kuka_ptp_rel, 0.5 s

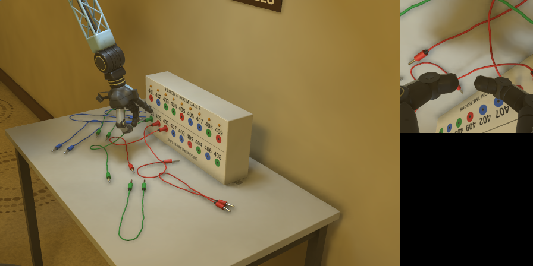R joints -29 44 -31 125 -102 -12 63, 641 -9 116, 23 -12 -96, 66 75 6, 20, tips 0 -23 158, 30 125 157, 0 21 160, -30 125 157. Torso joints 663. Base. Camera 136 -1589 888, 40 81 -43, 90 -43 3

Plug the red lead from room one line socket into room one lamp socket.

PTP_REL {A1 -8.35, A2 8.03, A3 -13.02, A4 0.37, A5 -3.47, A6 -7.70, A7 33.23}
GRIP(20.6)
SET_torso({t1 1.3})
